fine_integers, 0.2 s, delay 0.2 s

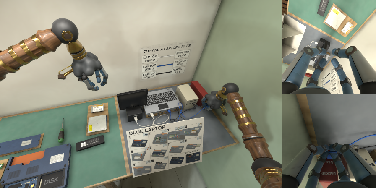R 738 -509 57, 32 2 -95, 47 86 18, 5, tips 0 -14 179, 14 -1 180, 4 12 178, -12 -2 178. L 617 229 398, 12 -12 -99, 1 99 -12, 30, tips 0 25 179, 24 0 179, 0 -25 179, -24 0 179. Base. Camera 112 -1 862, 68 0 -73, 0 -100 0
73786,-50931,5655,7361,27356,1537,549,0,-1354,17931,1412,-129,17953,394,1155,17766,-1156,-232,17779,61740,22897,39760,61,30173,-1890,2968,0,2474,17862,2429,7,17883,-2,-2454,17871,-2412,0,17883,0,0,0

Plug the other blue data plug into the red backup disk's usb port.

74919,-50605,5689,7324,27252,1560,932,0,-1231,17874,1318,-25,17870,-2137,1661,17848,-1197,1477,17767,61865,22910,39688,59,30184,-1893,2997,0,2413,17874,2456,6,17896,-2,-2480,17884,-2361,-16,17846,10,1,3
